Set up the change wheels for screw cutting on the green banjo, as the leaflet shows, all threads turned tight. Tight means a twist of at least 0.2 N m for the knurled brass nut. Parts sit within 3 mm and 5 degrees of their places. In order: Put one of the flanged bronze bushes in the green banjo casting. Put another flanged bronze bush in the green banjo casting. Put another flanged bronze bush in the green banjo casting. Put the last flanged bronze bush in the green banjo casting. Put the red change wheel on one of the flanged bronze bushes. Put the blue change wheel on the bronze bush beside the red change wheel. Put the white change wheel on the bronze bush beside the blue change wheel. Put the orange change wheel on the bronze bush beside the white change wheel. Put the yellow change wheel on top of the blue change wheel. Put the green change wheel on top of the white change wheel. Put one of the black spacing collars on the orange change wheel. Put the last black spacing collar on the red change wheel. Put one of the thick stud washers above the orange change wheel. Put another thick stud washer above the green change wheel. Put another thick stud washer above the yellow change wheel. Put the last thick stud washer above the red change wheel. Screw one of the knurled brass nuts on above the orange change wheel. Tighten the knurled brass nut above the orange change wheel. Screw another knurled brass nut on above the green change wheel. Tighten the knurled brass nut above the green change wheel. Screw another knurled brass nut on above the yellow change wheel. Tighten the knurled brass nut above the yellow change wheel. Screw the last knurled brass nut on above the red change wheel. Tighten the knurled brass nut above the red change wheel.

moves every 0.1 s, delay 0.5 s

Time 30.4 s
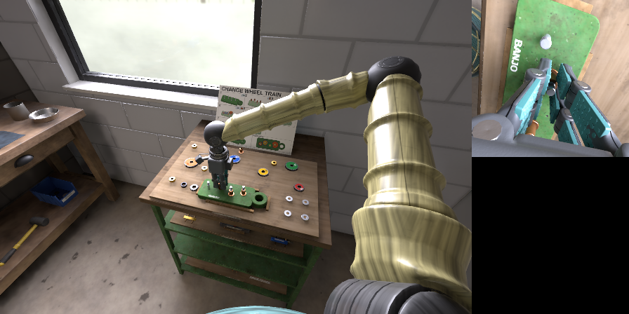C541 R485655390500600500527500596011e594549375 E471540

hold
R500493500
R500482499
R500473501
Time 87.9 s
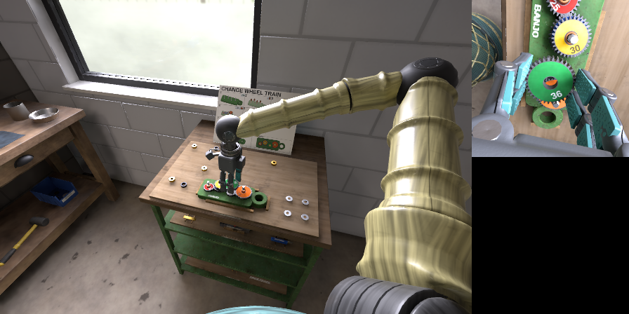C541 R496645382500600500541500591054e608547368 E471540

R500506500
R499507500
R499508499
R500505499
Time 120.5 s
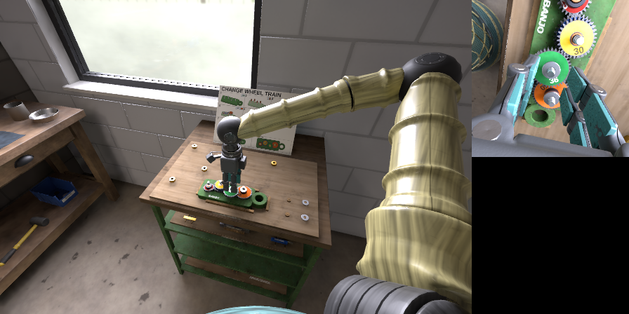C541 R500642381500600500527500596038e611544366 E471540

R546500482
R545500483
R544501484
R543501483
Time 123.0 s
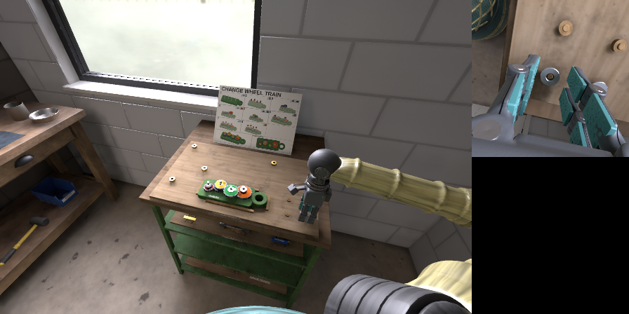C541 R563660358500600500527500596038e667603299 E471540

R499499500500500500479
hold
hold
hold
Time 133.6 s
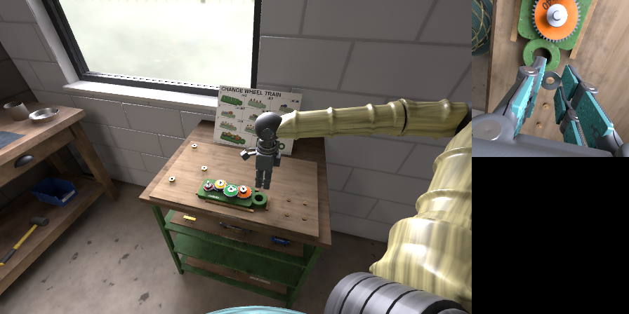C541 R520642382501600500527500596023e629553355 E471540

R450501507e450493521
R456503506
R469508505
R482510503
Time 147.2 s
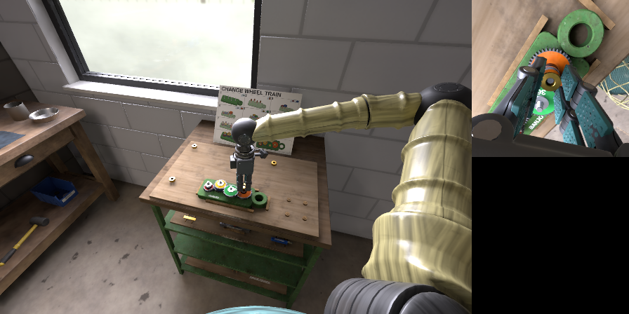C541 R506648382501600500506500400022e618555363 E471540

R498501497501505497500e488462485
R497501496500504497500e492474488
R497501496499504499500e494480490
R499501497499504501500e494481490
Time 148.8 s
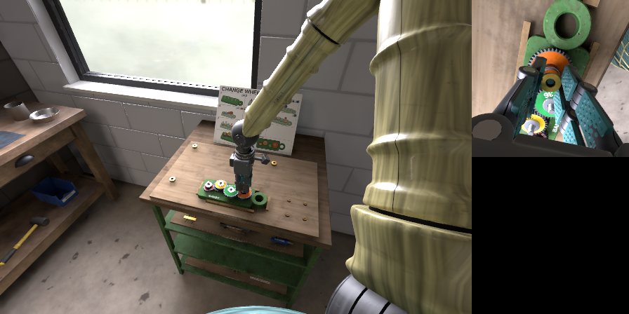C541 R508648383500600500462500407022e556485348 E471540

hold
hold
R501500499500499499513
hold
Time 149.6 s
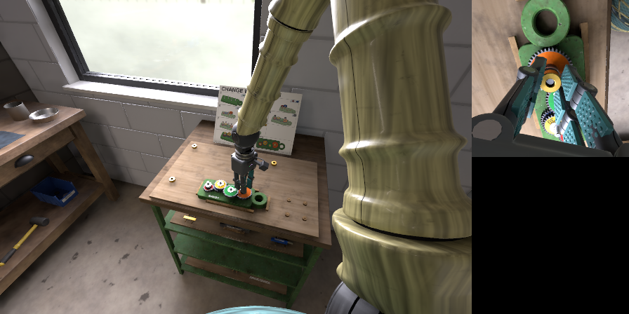C541 R508648383500600501433500426022e537481342 E471540

R500491500500484500500
R500492500500477500500
R499495499500469500500
R500498500500459500500
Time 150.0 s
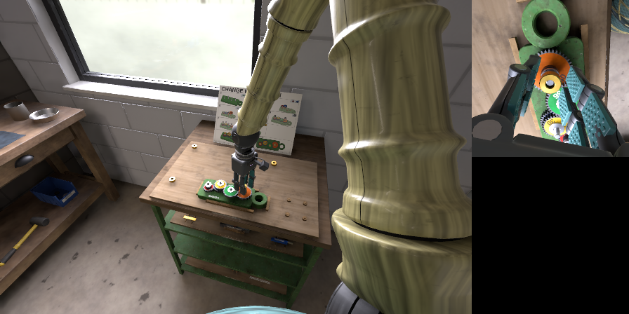C541 R508648383500600500433500426035e537480342 E471540

R500500500500452500500e535510509
R500500500500449500500
R500500500500448500500e540515512
R500500500500449500500
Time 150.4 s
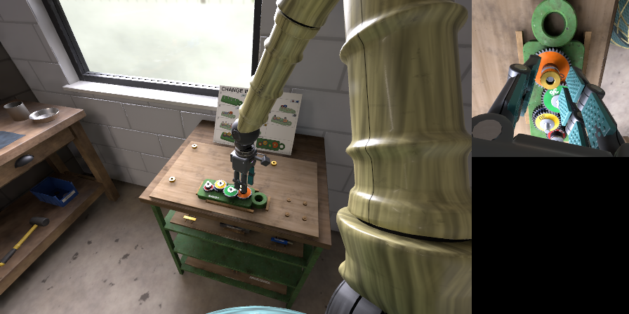C541 R508645383500600500457500410035e545480342 E471540

R499500499500449500500
R499500499499448500500
R500500500499448500500e537524510
R500500500500448501500
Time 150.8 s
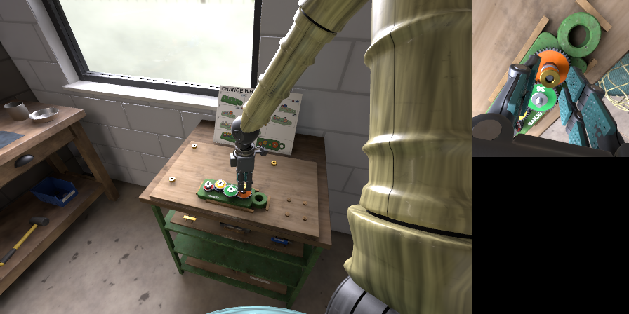C541 R508644383500600500529500404035e562485347 E471540

R499500500500449501500
R499500499500448500500
R500500500500448500500
R500500500500449500500
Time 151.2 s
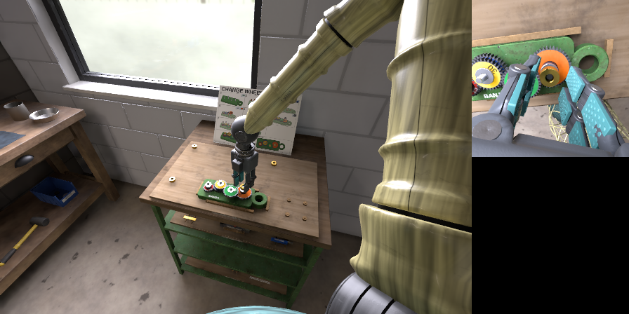C541 R508645383500600500593500463035e579495352 E471540

R499500499500448500500
R499500499500448500500
R500500500500449500500
R500500500500448500500
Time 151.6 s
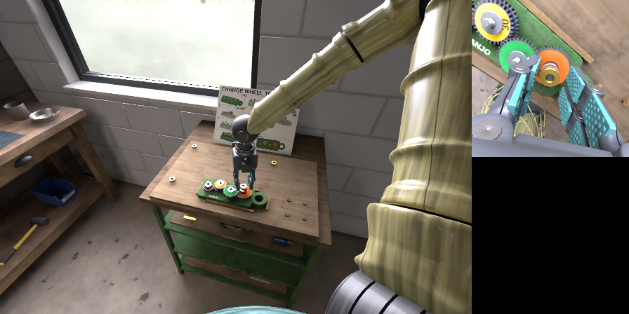C541 R508645383500600500591500541035e592506355 E471540

R500500500500448500500
R499500499500448500500
R500500499500448500500
R500499500499448500500
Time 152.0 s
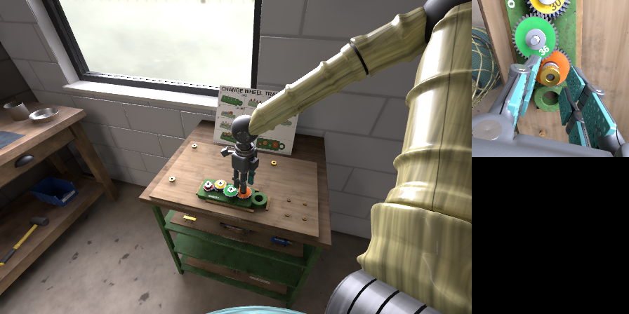C541 R508645383500600500544500590035e600514357 E471540

R500499500499449500500
R499500500500450500500
R500500499500450500500
R500500499500451500500
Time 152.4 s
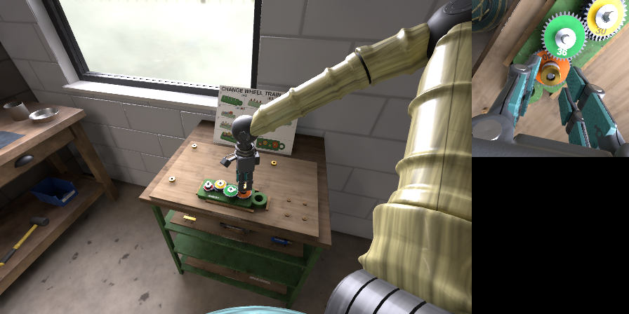C541 R508645383500600500457500590035e605521358 E471540

R500500500500451500500
R499500500500450500500
R499500500500450500500
R500499500500451500500
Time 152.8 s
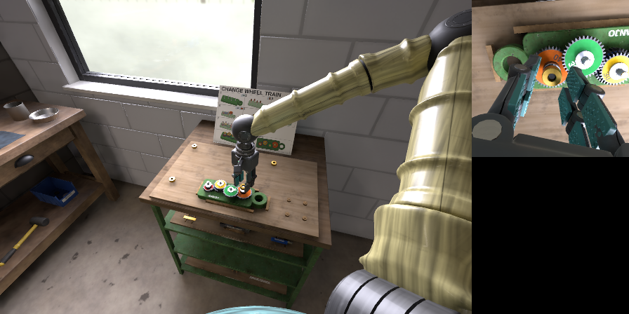C541 R508645383500600500410500543035e609526359 E471540

R500499499500451500500
R500500499500456500500
R500500500500464500500
R500502500500475500500
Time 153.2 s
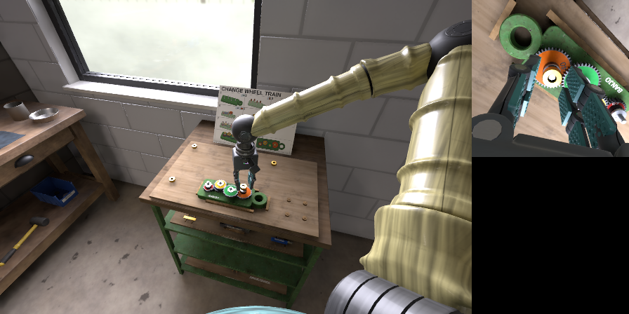C541 R508645383500600500405500469035e611530360 E471540

R500505499500485500500
R499507499500493500500
R499506500
R500504500
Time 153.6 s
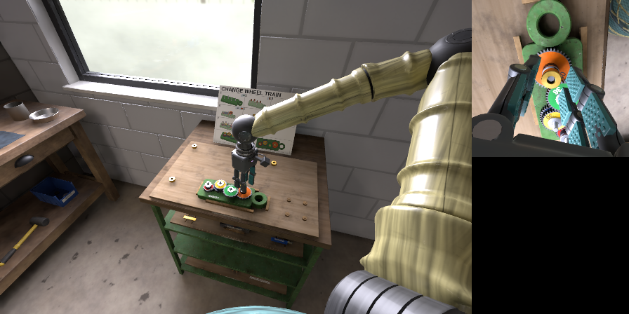C541 R508645383500600500453500412035e613533360 E471540

hold
hold
hold
R499500500500500500465
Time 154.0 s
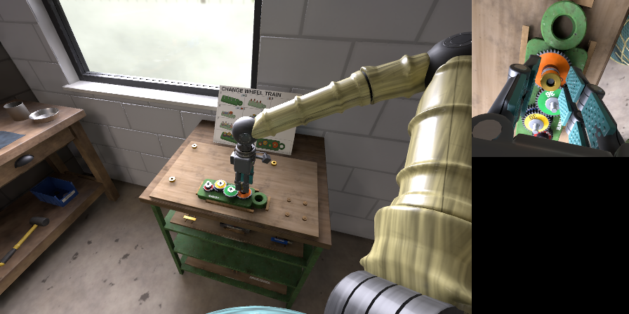C541 R508647383500600500466500406035e612534361 E471540

hold
hold
hold
R501500500500504500500
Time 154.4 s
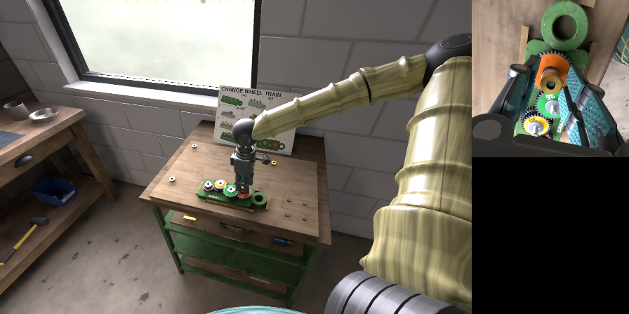C541 R508648383500600500465500406035e612534361 E471540

R501500500500516500500
R500500499500530499500e495492500
R500500499500542499500e485475498
R500500500500549499500
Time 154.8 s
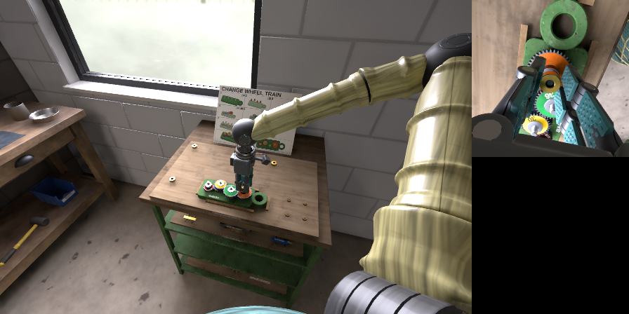C541 R508648383500600500465500406022e612534361 E471540

R501500500500552499500e488482498
R501500500500552500500
R501500500500551499500
R501500500500551499500
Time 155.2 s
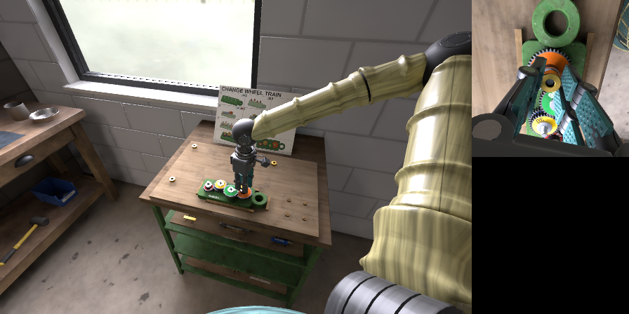C541 R508648383500600500438500422022e609529360 E471540

R501500500500551499500
R501500500500551499500
R501500500500552499500
R501500500500551499500
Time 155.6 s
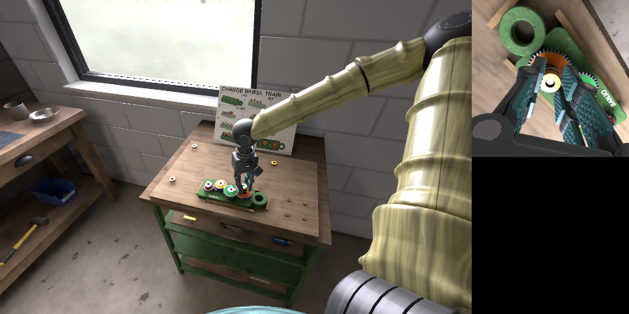C541 R508648383499600500401499488022e605523360 E471540

R501500500500551499500e485483497
R501500499500551499500
R501500499500551499500
R501500499500552499500
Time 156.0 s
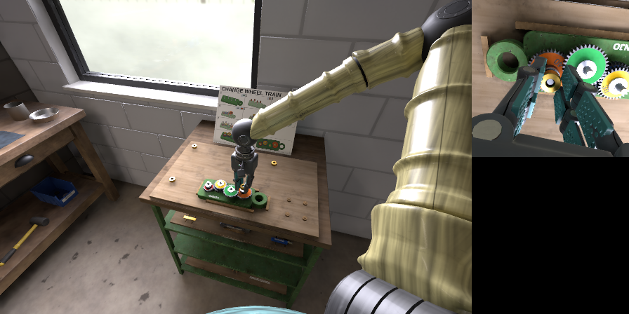C541 R508648383499600500421500562022e601518359 E471540

R501500499500551500500e479480496
R501500499500548500500e485485497
R501500499499546499500
R501500499499549499500
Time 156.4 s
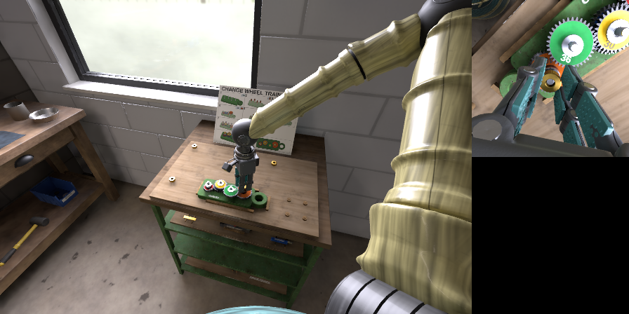C541 R508648383499600500497500600022e595511358 E471540

R501500499500552499500
R501500499500553499500
R501500499500554499500
R501500499500554499500
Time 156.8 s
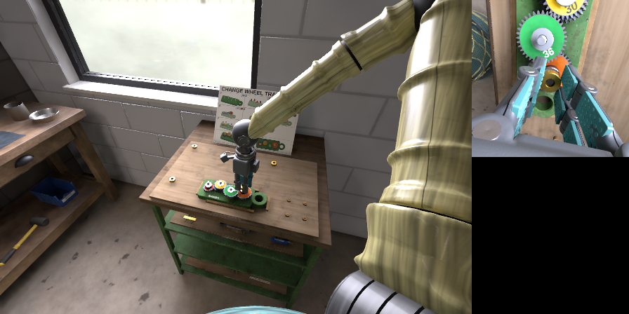C541 R508648383499600500558500581022e588505356 E471540

R501500499500555499500
R500500499500554499500e456478488
R500500499499554499500
R500500499499554499500e454482488
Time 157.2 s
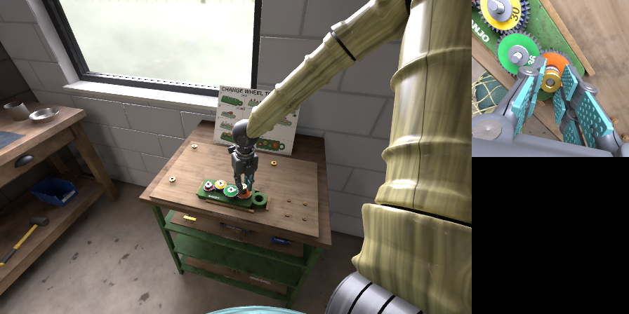C541 R508648383499600500599501516022e576496353 E471540

R501500499500553499500
R500500499500554498500
R500500499499553498500
R500500499499553499500
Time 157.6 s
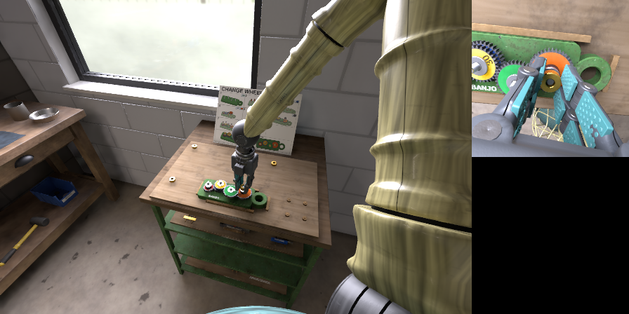C541 R508648383499600500571501430022e560487349 E471540

R501500499500552499500
R500499499500544499500e476497493
R500499499499532499500
R501499499499517499500
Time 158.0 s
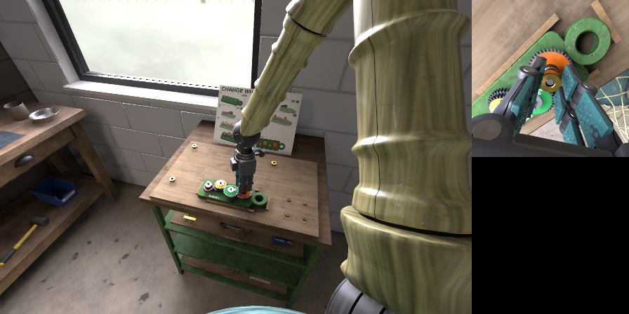C541 R508648383499600500497500400022e542481344 E471540

hold
hold
R500499499500499500513
hold
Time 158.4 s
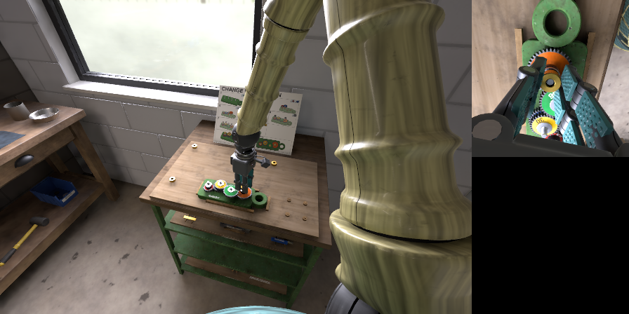C541 R508648383500600500436500423022e532480341 E471540

hold
hold
R500499500500498500500
R500496500500492500500
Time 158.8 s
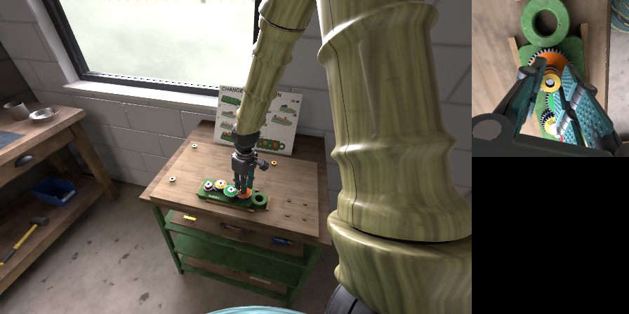C541 R508648383500600500432500426022e531480340 E471540

R500492500500485500500
R500492499500477500500
R500495499500469500500
R500498500500460500500
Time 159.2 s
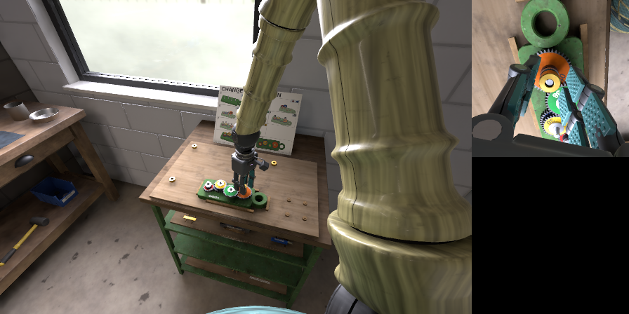C541 R508648383500600500433500426035e531480340 E471540

R500500500500453500500
R499500500500450500500
R500500500500449500500
R500500500500450500500
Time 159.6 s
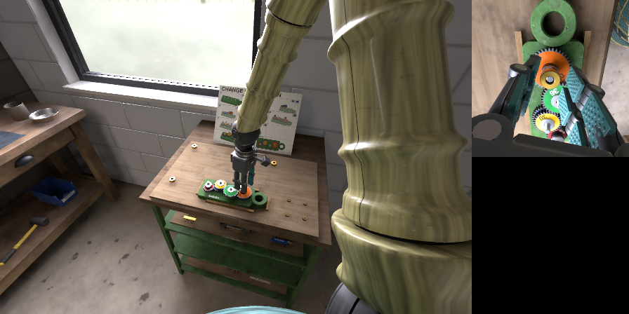C541 R508645383500600500456500410035e538479340 E471540

R500500500500450500500
R500500500500450500500e537517511
R499500500500449500500
R499500499500449500500
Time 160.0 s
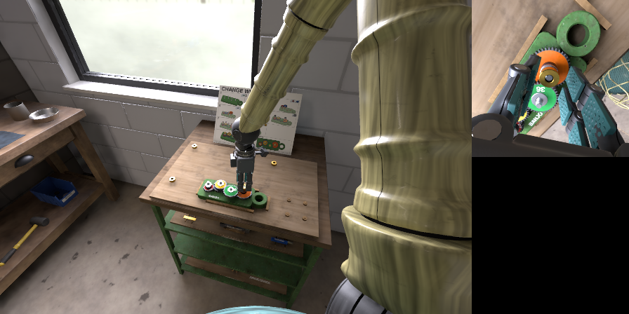C541 R508645383500600500536500407035e554483345 E471540

R500500499500450500500
R500500500500449500500
R500500500500449500500e529522507
R499500500500449500500
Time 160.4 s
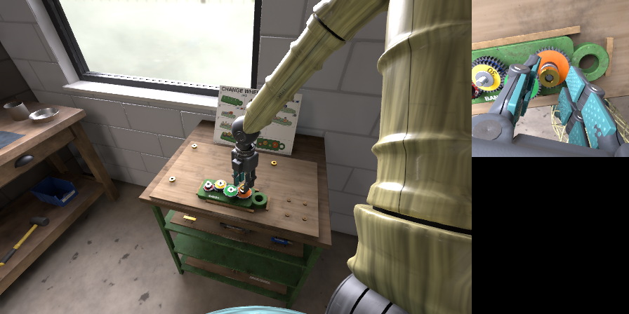C541 R508645383500600500591500459035e571490350 E471540

R499500499500449500500
R500500499499450500500
R500500500499450500500
R499500500500450501500
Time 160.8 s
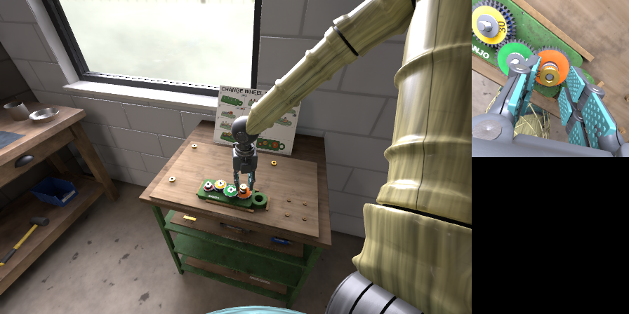C541 R508645383500600500597500526035e586500354 E471540

R499500500500449501500e515516503
R500500499500449500500
R500499499500449500500
R500500499500449500500
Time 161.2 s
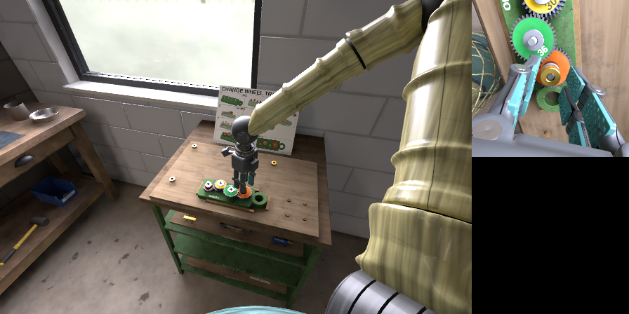C541 R508645383500600500542500591035e596510356 E471540

R500500500500449500500
R499500500500449500500
R499500500500449500500
R500500499500450500500
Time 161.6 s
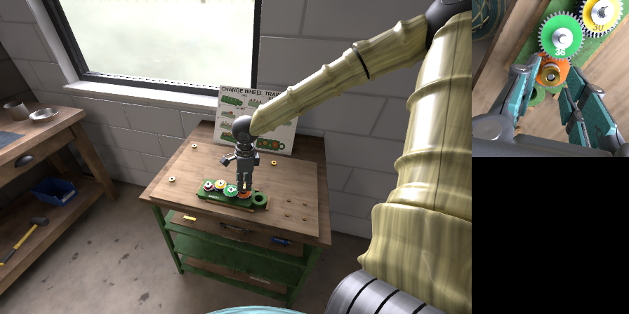C541 R508645383500600500475500597035e602517358 E471540

R500500499500449500500
R499499500500449500500
R499499500500450500500
R500500499500449500500
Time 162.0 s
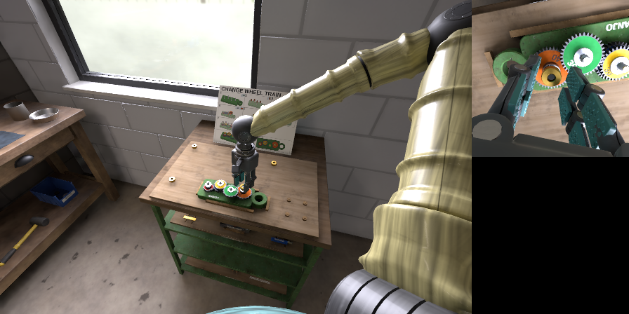C541 R508645383500600500414500551035e607523359 E471540

R500500499500451500500
R500500500500459500500
R499500500500468500500
R499503500500479500500
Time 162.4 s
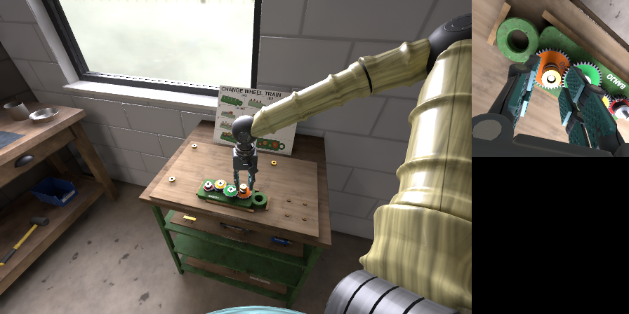C541 R508645383500600500406500467035e610528359 E471540

R500506499500489500500
R500507499500496500500
R500506500
hold
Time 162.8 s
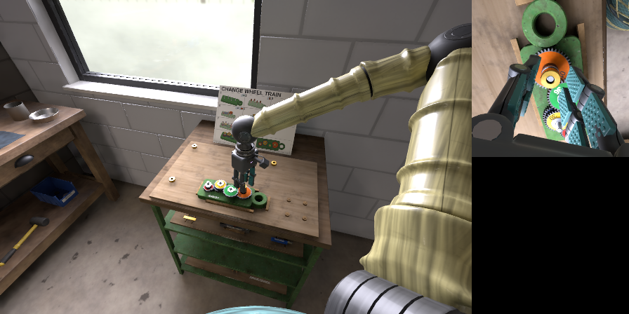C541 R508645383500600500440500420035e611531360 E471540

hold
R499500499500500500465
hold
hold
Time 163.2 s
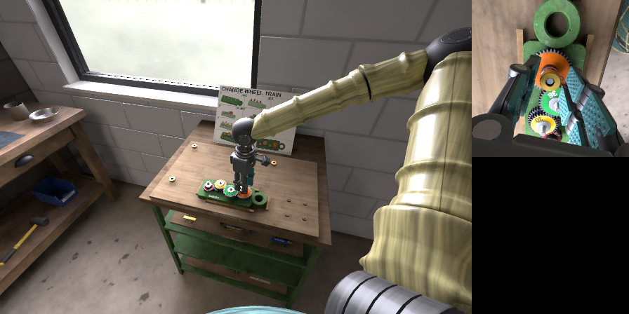C541 R508648383500600500453500412035e611532361 E471540

R500499500
hold
R500499500501509500500
R500499500501522500500
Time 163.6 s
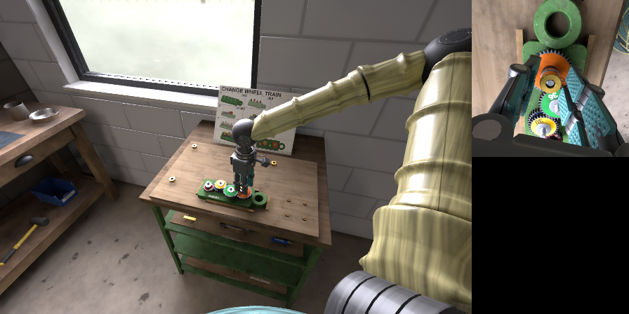C541 R508648383500600500453500412025e610532361 E471540

R499499500500534500500
R499499501500544500500
R500499501500550500500
R500499501500551500500
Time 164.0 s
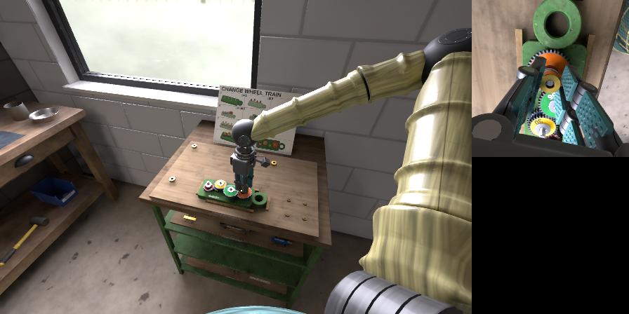C541 R508648382500600500451500413023e611532361 E471540

R500499501500551499500
R500499501500552499500
R500499501501552499500
R501499501501551499500
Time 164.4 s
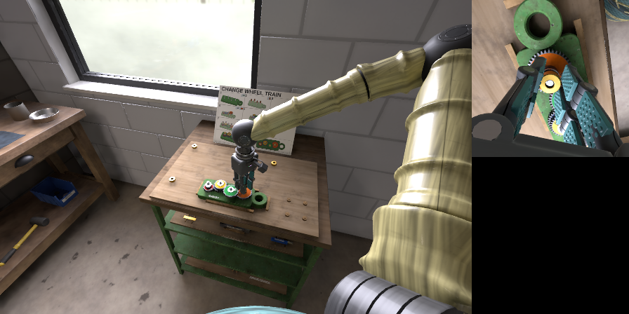C541 R508648382500600500408500462023e609529361 E471540

R501499501500551499500
R501499500500551499500
R501499500500552499500
R501499500500552499500
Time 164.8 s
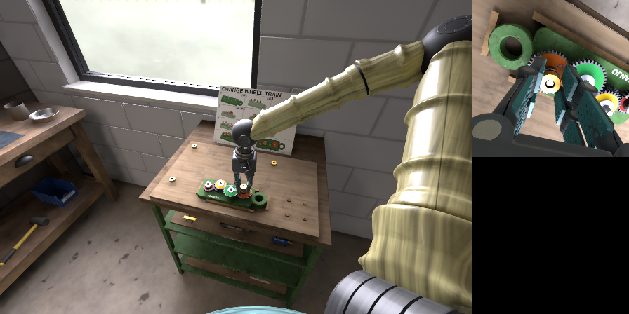C541 R508648382500600499404500528023e606525360 E471540

R501499500500551499500
R501499499500551499500
R501499499500552499500
R501499499500552499500
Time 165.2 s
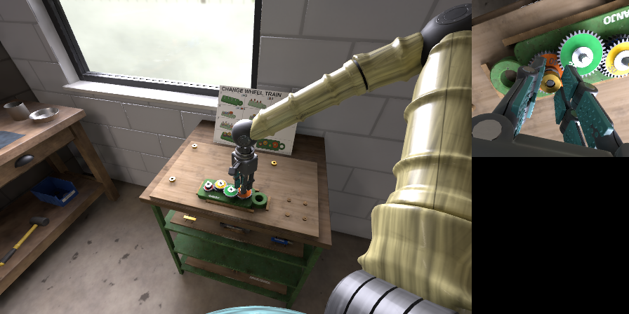C541 R507648382499600500452500588023e603521360 E471540

R501499499500551499500e482480496
R501499499500552499500
R501499498500553499500
R501499498500554499500
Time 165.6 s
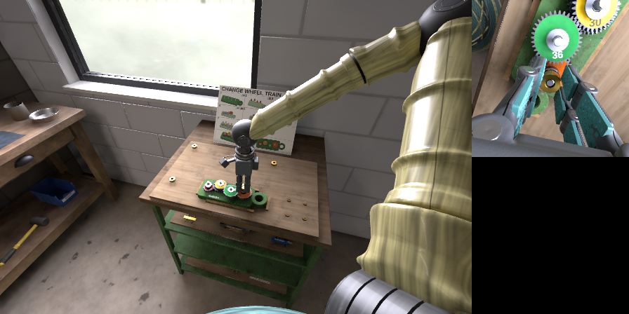C541 R507648383499600500537500593023e598514359 E471540

R501499498499554500500e472477493
R500499498499554500500
R500499498500554499500
R500499498500554499500
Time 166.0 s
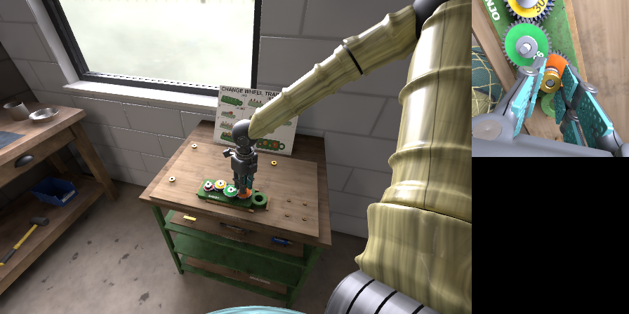C541 R507649383499600500592500539023e590506357 E471540

R500499498500553499500
R500499498499548499500
R500498498499541499500
R500498499500535499500
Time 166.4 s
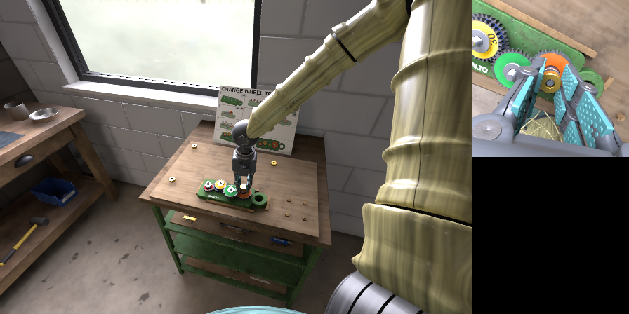C541 R508649383499600500595501468023e577496354 E471540

R500498499500530499500
R499498499500527499500
R500498499500527499500
R500499499500527500500
